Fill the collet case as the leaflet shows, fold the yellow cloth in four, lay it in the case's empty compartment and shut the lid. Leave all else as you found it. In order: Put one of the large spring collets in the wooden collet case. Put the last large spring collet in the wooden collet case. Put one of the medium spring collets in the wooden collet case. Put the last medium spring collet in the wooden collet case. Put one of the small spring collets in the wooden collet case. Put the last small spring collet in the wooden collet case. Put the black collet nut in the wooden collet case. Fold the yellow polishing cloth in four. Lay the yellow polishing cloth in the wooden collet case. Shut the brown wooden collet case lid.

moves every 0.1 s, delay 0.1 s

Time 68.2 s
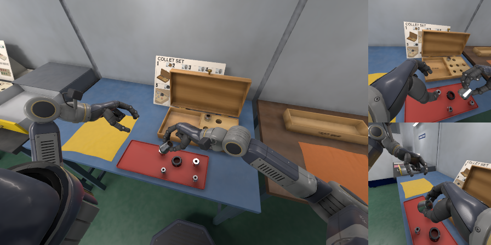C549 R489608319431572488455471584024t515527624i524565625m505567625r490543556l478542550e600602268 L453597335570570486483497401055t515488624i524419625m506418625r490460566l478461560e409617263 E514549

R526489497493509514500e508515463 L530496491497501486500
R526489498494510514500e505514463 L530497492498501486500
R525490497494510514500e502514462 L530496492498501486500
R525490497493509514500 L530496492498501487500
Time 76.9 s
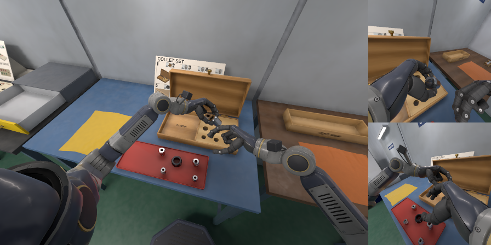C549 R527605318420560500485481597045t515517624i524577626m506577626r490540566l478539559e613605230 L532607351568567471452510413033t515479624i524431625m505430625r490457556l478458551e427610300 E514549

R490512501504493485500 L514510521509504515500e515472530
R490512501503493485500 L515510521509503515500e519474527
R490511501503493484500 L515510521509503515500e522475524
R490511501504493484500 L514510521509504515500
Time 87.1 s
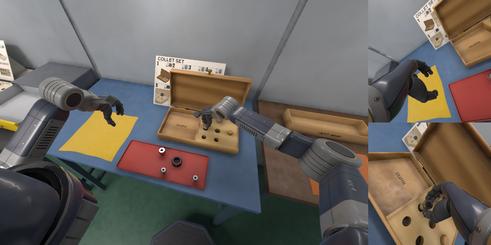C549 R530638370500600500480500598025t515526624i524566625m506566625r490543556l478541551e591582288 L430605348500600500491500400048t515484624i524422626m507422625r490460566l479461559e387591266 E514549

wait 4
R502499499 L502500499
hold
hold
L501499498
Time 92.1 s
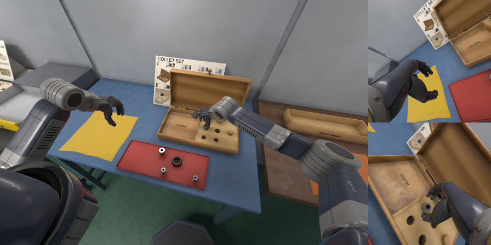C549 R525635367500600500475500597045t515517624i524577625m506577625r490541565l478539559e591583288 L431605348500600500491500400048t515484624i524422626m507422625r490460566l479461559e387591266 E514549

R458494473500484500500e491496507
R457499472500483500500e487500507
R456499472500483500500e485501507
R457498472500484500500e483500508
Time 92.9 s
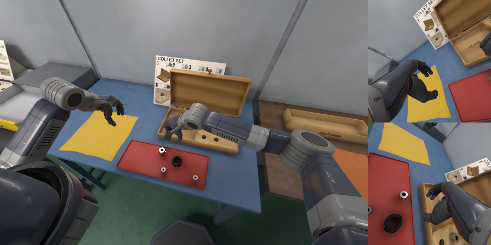C549 R487632344501600500431500572045t515517624i524577625m506577625r490540566l478539559e580580294 L431605348500600500491500400048t515484624i524422626m507422625r490460566l479461559e387591267 E514549

R464505476500486500500
R478513484500492500500
R492516493500497501500
R499510498
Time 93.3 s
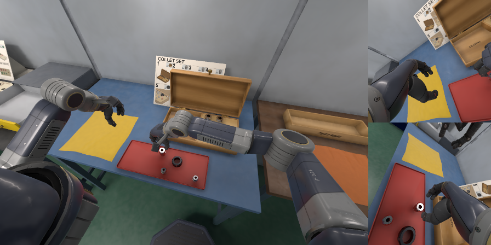C549 R474636335501600500420501560045t515517624i524577625m506577625r490540566l478539559e571582297 L431606348500600500491500400048t515484624i524422626m507422625r490460566l479461559e388591266 E514549

hold
R501499499500500500500
hold
hold
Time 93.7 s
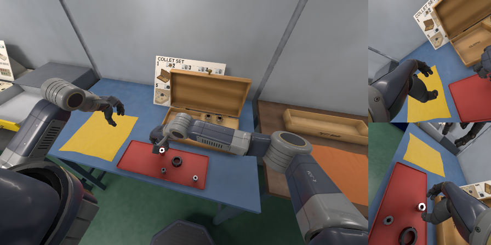C549 R474638335500600500419500559045t515517624i524577625m506577625r490540566l478539559e570584296 L431606348500600500491500400048t515484624i524422626m507422625r490460566l479461559e388591266 E514549

hold
hold
R501511498
R501522498
R501525498e498510497
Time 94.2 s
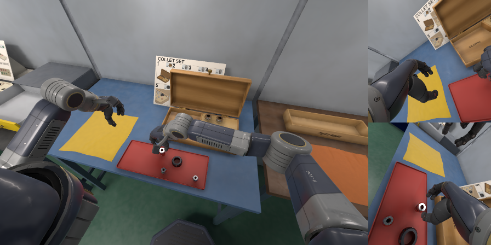C549 R474640335500600500420501559045t515517624i524577625m506577625r490540566l478539559e570585296 L431606348500600500491500400048t515484624i524422626m507422625r490460566l479461559e388591266 E514549

R501522498
R501513498
R501504498
hold
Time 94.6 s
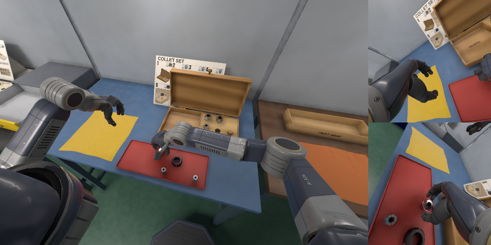C549 R474648335500600499419501559045t515517624i524577625m506577625r490540566l478539559e569588294 L431605348500600500491500400048t515484624i524422626m507422625r490460566l479461559e388591267 E514549

hold
Rt500504500i500496500m500496500
Rt500505500i500495500m500495500
Rt500505500i500495500m500495500
Rt500504500i500495500m500495500
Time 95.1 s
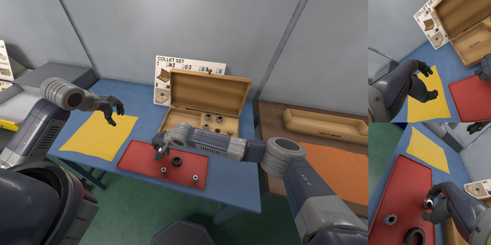C549 R474649335500600500420500559039t515520624i524574625m506574625r490540566l478539559e569588294 L431605348500600500491500400048t515484624i524422626m507422625r490460566l479461559e388591267 E514549

Rt500504500i500495500m500495500
Rt500504500i500495500m500495500
Rt500504500i500495500m500499500
Rt500503499i499498499m500498499
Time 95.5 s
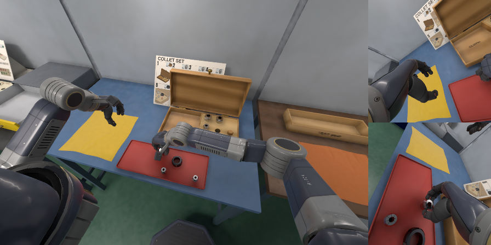C549 R474649335500600500420500559029t516524624i524568625m506568626r490540566l478539559e569588294 L431605348500600500491500400048t515484624i524422626m507422625r490460566l479461559e388591267 E514549

Rt500512497i499495498m500494497r500500498l501500499
Rt501519494i498491497m499490496r500500497l501501497
R501497499t501515496i499493498m499492497r500500497
R501488499m500492498r500500497l501500497
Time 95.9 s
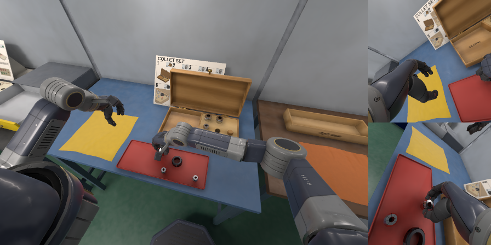C549 R474649335500600500420500559026t515526624i524567625m506568625r490540564l479539558e569588294 L431605348500600500491500400048t515484624i524422626m507422625r490460566l479461559e388591267 E514549

R500476499i499492499r500500497l500500498
R501462499r500500497l500500498e504482506
R506454501500502500500t501515496i499492498r500500497l500501498e507477507
R521460507500506500500t501518495i499491497m499490496r500501497l500501498e515481503
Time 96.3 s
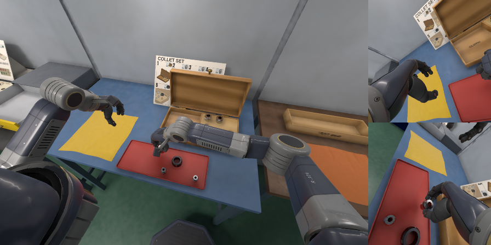C549 R474639335500600500420500559026t515526624i524567626m506568625r490540560l479540555e571584296 L431605348500600500491500400048t515484624i524422626m507422625r490460566l479461559e388591266 E514549

R535473513500510500500t502520494i498490497m499489496l500501498e525488497
R545486518500513500500t502521494i498490497r500501498l500501498e529495492
R549495520500514500500e528500489
R550499520500514500500r499501499l500501499e528501487
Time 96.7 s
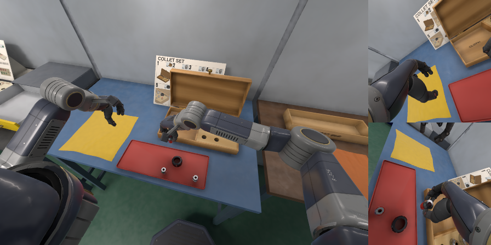C549 R488627341500600500429500570025t515526624i524566625m506567625r490541557l478541552e581578295 L431605348500600500491500400048t515484624i524422626m507422625r490460566l479461559e388591267 E514549

R549500519500514500500e526500487
R548499519500514500500e523500487
R549499519500514500500r500502499e521500487
R549499519500515500500e519501487
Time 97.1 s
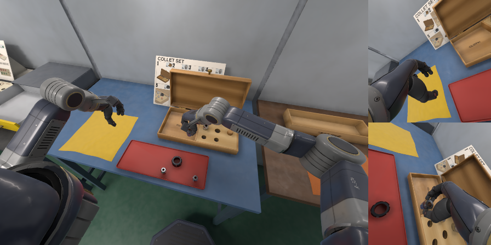C549 R510627350500600500446500584025t515526624i524566625m506567625r490542556l478542551e593579289 L431605348500600500491500400048t515484624i524422626m507422625r490460566l479461559e387591266 E514549

R549499520500515500500e516499489
R550499520500514499500e514498490
R549501519500514499500e512498491
R543509517501512500500
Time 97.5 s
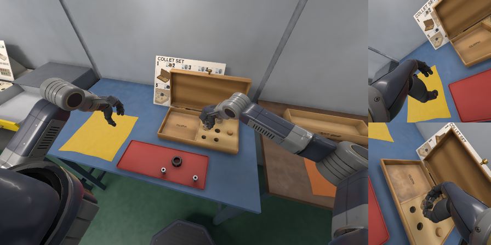C549 R531627360500600500466500594025t515526624i524566625m506567625r490543556l478542551e600579283 L431605348500600500491500400048t515484624i524422626m507422625r490460566l479461559e387591266 E514549

R534519513501510500500
R519524506500506500500
R506523501
R501513499
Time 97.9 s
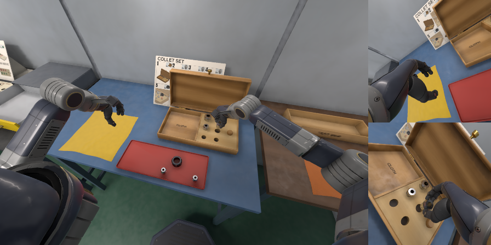C549 R546634366499600500480500598025t515526624i524566625m506567625r490543556l478542551e603582280 L431605348500600500491500400048t515484624i524422626m507422625r490460566l479461559e387591266 E514549

R500503499
hold
hold
hold
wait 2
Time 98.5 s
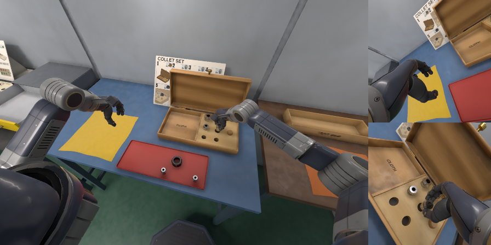C549 R546638366500600500480500598025t515526624i524566625m506567625r490543556l478542551e602584279 L431605348500600500491500400048t515484624i524422626m507422625r490460566l479461559e387591266 E514549

R500500498
R500502498
R500504498
R500505498
R500505498
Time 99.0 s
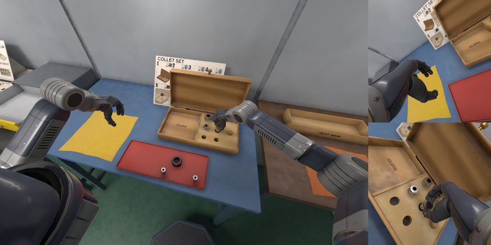C549 R546639366500600500480500598025t515526624i524566625m506567625r490543556l478542551e602585279 L431605348500600500491500400048t515484624i524422626m507422625r490460566l479461559e387591266 E514549

R500505498e499499501
R500504498
R500504499
R501505499
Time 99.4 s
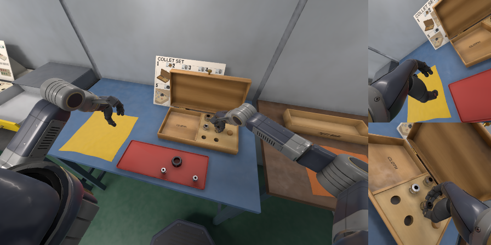C549 R546642365500600500480500598025t515526624i524566625m506567625r490543556l478542551e602585279 L431606348500600500491500400048t515484624i524422626m507422625r490460566l479461559e387591266 E514549

R501504499
R501504499
R500505498
R500503498
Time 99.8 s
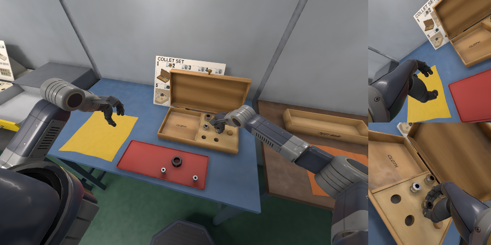C549 R546645366500600500480500598025t515526624i524566625m506567625r490543556l478542551e601587279 L431606348500600500491500400048t515484624i524422626m507422625r490460566l479461559e387591266 E514549

hold
hold
R501499499500500500500
hold
Rt501521494
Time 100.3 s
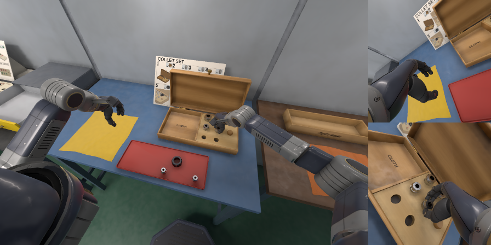C549 R546645366500600500480500598025t515526624i524566625m506567625r490543556l478542551e601587279 L431606348500600500491500400048t515484624i524422626m507422625r490460566l479461559e387591266 E514549

hold
R500500499t500517495i499492498m500492497
Rt500506499i500497499m500497499
Rt500499500i500501500m500501500
Rt501498500i500502500m500502500
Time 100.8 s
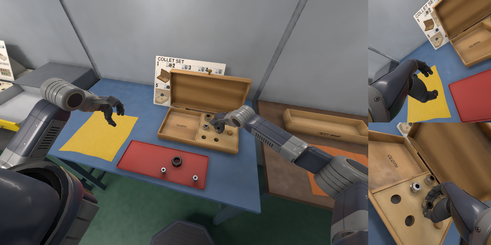C549 R546645366500600500480500598026t515526624i524566625m506567625r490543556l478542551e601587279 L431606348500600500491500400048t515484624i524422626m507422625r490460566l479461559e387591266 E514549

Rt501497500i500503500m500503500
Rt500497500i500504500m500504500
Rt500497500
Ri500503500m500502500r500499502l500500502
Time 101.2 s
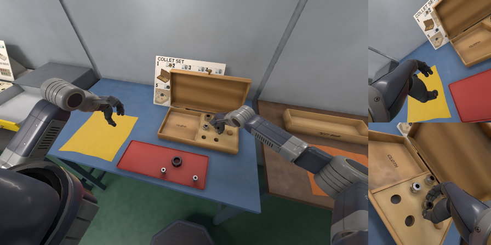C549 R546645366500600500480500598034t515522624i524571625m506572625r490543556l478542551e601587279 L431606348500600500491500400048t515484624i524422626m507422625r490460566l479461559e387591266 E514549

R501498498r500498506l501498505
R500491498r500498504l501497505
R499482497m501501500r500497504l501498505
R490475490500496500500r500498504l500500503
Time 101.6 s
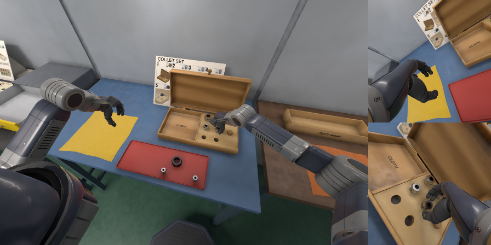C549 R546642366500600500480500598037t515521624i524573625m506573625r490541561l479539556e601587279 L431606348500600500491500400048t515484624i524422626m507422625r490460566l479461559e387591266 E514549

R479471482500492500500l500500502
R470480474500489500500l500500502e502491503
R464491469500487500500r500501502e499495503
R461498467499486500500
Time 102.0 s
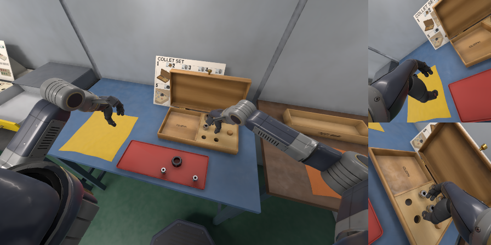C549 R535633357500600501467500595038t515521624i524573625m507574625r490539564l478539559e603583279 L431606348500600500491500400048t515484624i524422626m507422625r490460566l479461559e387591266 E514549

R461499468499486500500
R461500467500486500500
R460499467500486500500e490501508
R460498467500486500500e488498511
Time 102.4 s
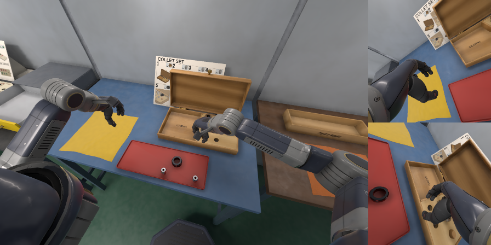C549 R517633343500600500448500585038t515521624i524573625m507574625r490540566l478539559e600584281 L431606348500600500491500400048t515484624i524422626m507422625r490460566l479461559e388591266 E514549

R461498467500486500500e486500511
R461499467500486500500e484501511
R461499467500486501500e481501512
R461499467500485501500e480501512
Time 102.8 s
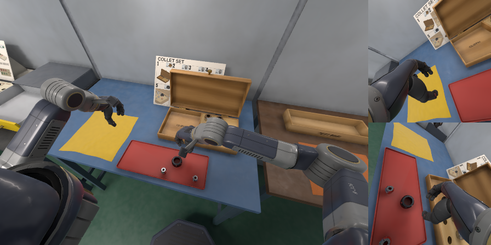C549 R499632329501600501431500572038t515521624i524573625m507574625r490540566l478539559e594584286 L431606348500600500491500400048t515484624i524422626m507422625r490460566l479461559e388591266 E514549

R461499468500485500500e476500513
R462502469499487500500e475502512
R465507471499488500500e475504510
R478513480500492501500e483507504
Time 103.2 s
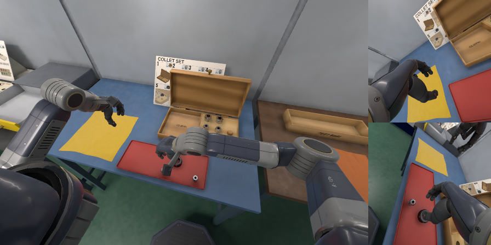C549 R482633315501600500417501556038t515521624i524573625m507574625r490540566l478539559e584584291 L431606348500600500491500400048t515484624i524422626m507422625r490460566l479461559e388591266 E514549

R491518490500496501500
R499513497
R501504499
hold
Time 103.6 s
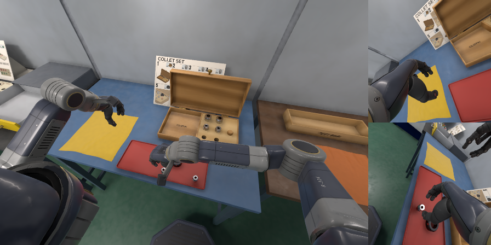C549 R478639311500600500414500551038t515521624i524573625m507574625r490540566l478539559e579587292 L431605348500600500491500400048t515484624i524422626m507422625r490460566l479461559e388591267 E514549

hold
hold
hold
hold
R502511499
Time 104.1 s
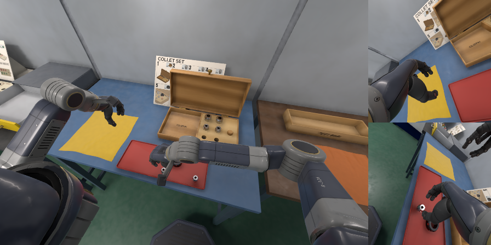C549 R478639311500600500414500551038t515521624i524573625m507574625r490540566l478539559e579587292 L431606348500600500491500400048t515484624i524422626m507422625r490460566l479461559e388591267 E514549

R503522499
R502524499
R501522499
R501514499e499504498
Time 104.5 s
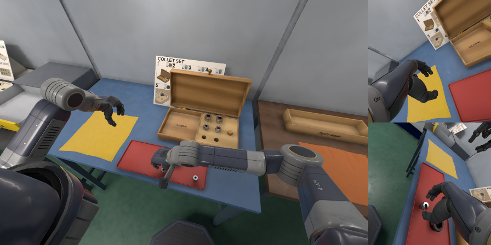C549 R478646311500600499414500551038t515521624i524573625m507574625r490540566l478539559e579591290 L431606348500600500491500400048t515484624i524422626m507422625r490460566l479461559e388591267 E514549

hold
hold
hold
Rt500505500i500495500m500495500
hold
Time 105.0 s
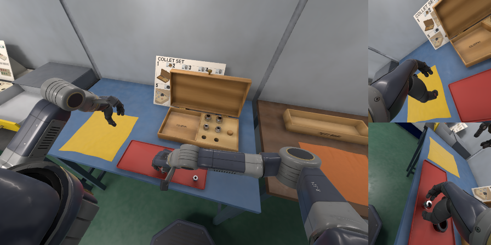C549 R478650311500600500414500551038t515521624i524573625m507574625r490540566l478539559e579593289 L431606348500600500491500400048t515484624i524422626m507422625r490460566l479461559e388591267 E514549

Ri500495500m500495500
Rt500504500i500495500m500495500
Ri500495500m500495500
Rt500504500i500495500m500495500
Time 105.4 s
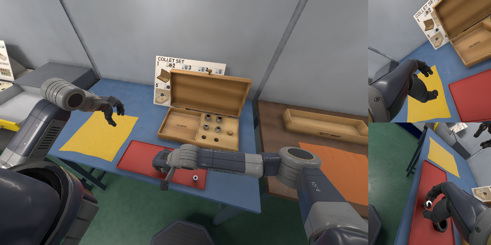C549 R478650311500600500414500551026t515526624i524566625m507567625r490540566l478539559e579593289 L431606348500600500491500400048t515484624i524422626m507422625r490460566l479461559e388591267 E514549

Rt500504500i500495500m500495500
Rt500502499i499499499m500499499
Rt500508498i499497499m499497498r500500499l501500499
Rt501514496i499495498m499494497r500500497l501500497
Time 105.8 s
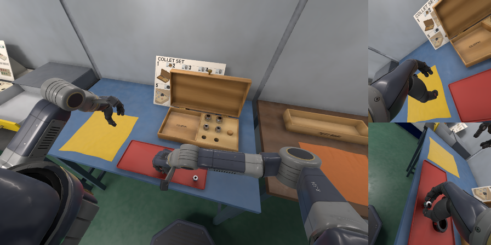C549 R478650311500600500414500551021t515527625i524563626m507564626r490540566l478539559e579593289 L431606348500600500491500400048t515484624i524422626m507422625r490460566l479461559e388591267 E514549

R501494499t501515496i499493498m500493497
R500483499i499492498m500492497r500500497l501500497
R501469500t501514496r500500497
R502457500500501500500l500500498
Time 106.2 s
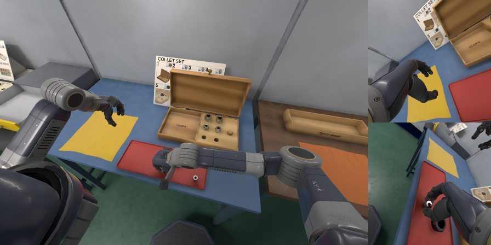C549 R478647311500600500414500551019t515529624i524563625m506564625r490540563l479539556e579591290 L431606348500600500491500400048t515484624i524422626m507422625r490460566l479461559e388591267 E514549

R510457507500504500500r500500497l500500498e507476508
R522467518500508500500
R533480527500512500500r500501497l500501498
R538491532500514500500
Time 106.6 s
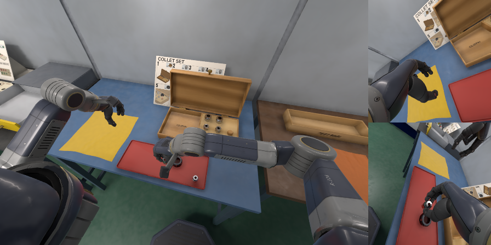C549 R483630316500600500417500556018t515529624i524562625m506563625r490540559l479540554e584583292 L431606348500600500491500400048t515484624i524422626m507422625r490460566l479461559e388591267 E514549

R540497534500515500500
R540499534500515500500r500501499l500501498e519497490
R539500533500514500500e517495491
R539499534501514499500e514497492
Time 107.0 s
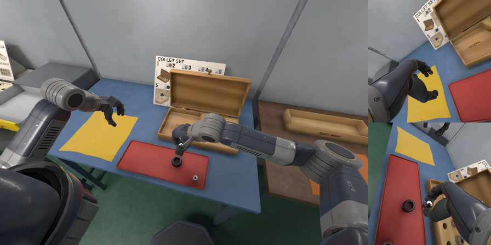C549 R500628331500600500432500573018t515529624i524562625m506563625r490541557l478541552e593582287 L431606348500600500491500400048t515484624i524422626m507422625r490460566l479461559e387591266 E514549

R540499534501515499500r499501499e511498493
R540499534500515500500e509498494
R537505532500514500500e507501494
R532515527501512500500e503506495
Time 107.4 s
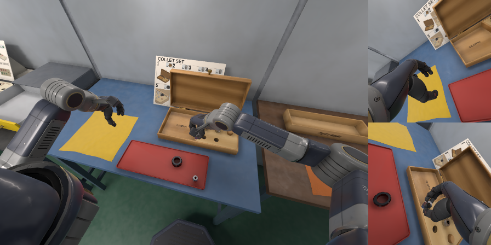C549 R517628347500600500450500587018t515529624i524562625m506563625r490542556l478541551e599581284 L431606348500600500491500400048t515484624i524422626m507422625r490460566l479461559e388591266 E514549

R521523517501508500500e500510496
R509525507e498511496
R502518500
R501508498
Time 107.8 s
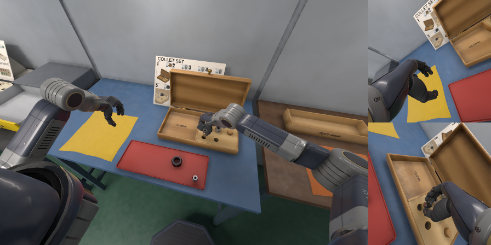C549 R527637355500600500461500592018t515529624i524562625m506563625r490542556l478541551e599585282 L431606348500600500491500400048t515484624i524422626m507422625r490460566l479461559e387591266 E514549

R501501498
hold
hold
hold
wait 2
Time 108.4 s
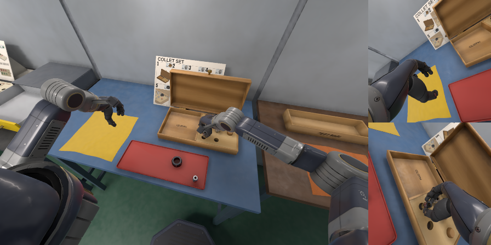C549 R527640355500600500461500592018t515529624i524562625m506563625r490542556l478541551e599586281 L431606348500600500491500400048t515484624i524422626m507422625r490460566l479461559e388592266 E514549

R500500499
R500503499
R500505499
R500505499
R500504499
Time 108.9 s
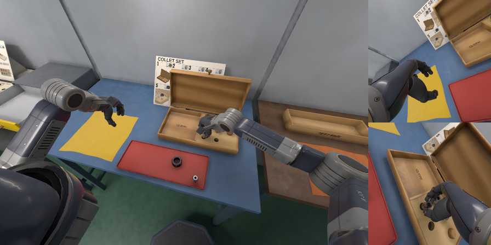C549 R527641355500600500461500592018t515529624i524562625m506563625r490542556l478541551e598587281 L431606348500600500491500400048t515484624i524422626m507422625r490460566l479461559e388591266 E514549

R500504499
R500505499
R501505498
R501505498
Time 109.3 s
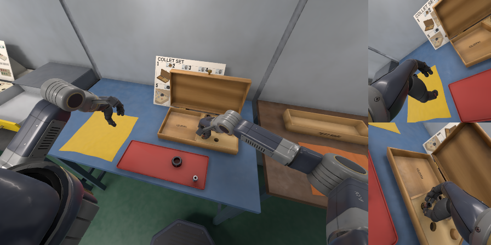C549 R526644355500600500461500592018t515529624i524562625m506563625r490542556l478541551e598588281 L431606348500600500491500400048t515484624i524422626m507422625r490460566l479461559e388591266 E514549

R501505499
R501505499
R501505499
R500503499
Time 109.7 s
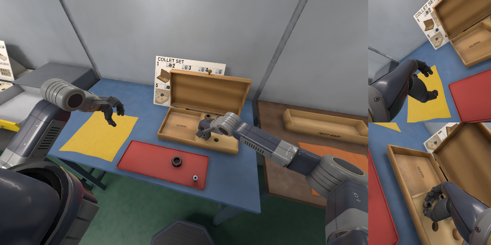C549 R527646355500600500461500592018t515529624i524562625m506563625r490542556l478541551e597589280 L431606348500600500491500400048t515484624i524422626m507422625r490460566l479461559e388592266 E514549

Rm500494498r500501500
hold
hold
R501499499
hold
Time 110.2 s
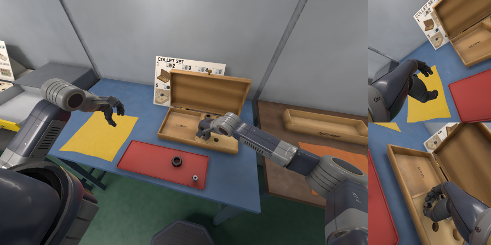C549 R526646356500600500461500592018t515529624i524562625m506563625r490543556l478541551e597590281 L431606349500600500491500400048t515484624i524422626m507422625r490460566l479461559e388592267 E514549

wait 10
Rt500512497i499494498m500495498
Rt500504499i499498499m500498499
Rt500499500i500501500m500501500
Rt500498500i500502500m500502500
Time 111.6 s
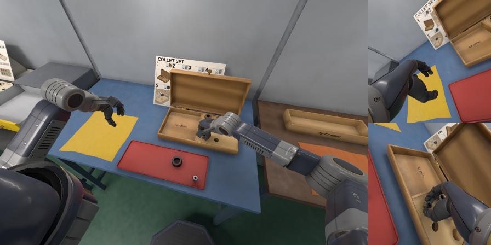C549 R527646356500600500461500592020t515528624i524563625m507564625r490543556l478541551e597589280 L431606348500600500491500400048t515484624i524422626m507422625r490460566l479461559e388592266 E514549

Rt500497500i500503500m500503500
Rt500496500i500504500m500504500
Rt500493500i500509500m500507500r500499504l501498502
Rt500495500i500507500m500506500l500498505
